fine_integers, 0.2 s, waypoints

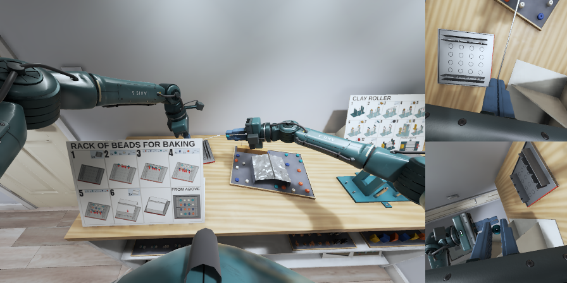R 583 -91 197, 33 89 -31, -13 -28 -95, 15. L 585 72 168, 2 -22 -98, -100 -8 -1, 0. Base. Camera 114 -3 573, 76 -3 -65, -4 -100 0
58323,-9093,19666,-18572,3602,-2281,1482,58463,7174,16800,21918,-20328,2489,39,0,0,0

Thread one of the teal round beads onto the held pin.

58162,-7998,19719,-18140,3696,-2234,1286,58475,7170,16818,21769,-20477,2417,0,41,61,1
